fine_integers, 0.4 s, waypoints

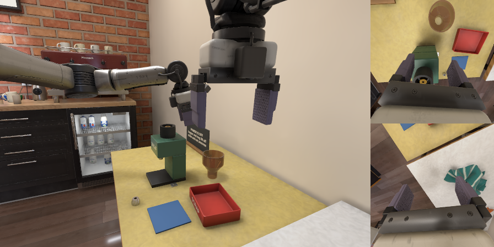R 500 64 324, 2 3 -100, 98 -19 1, 94. L 588 442 238, 20 -3 -98, -19 -98 -1, 73. Camera 330 -160 375, 37 90 -23, 92 -38 1
50006,6381,32394,-24094,-19930,-492,9400,58788,44247,23840,30982,-3035,3241,7300

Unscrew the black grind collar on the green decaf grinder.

50008,6382,32399,-24096,-19933,-491,9400,54344,45839,25332,29699,-9607,1192,7300
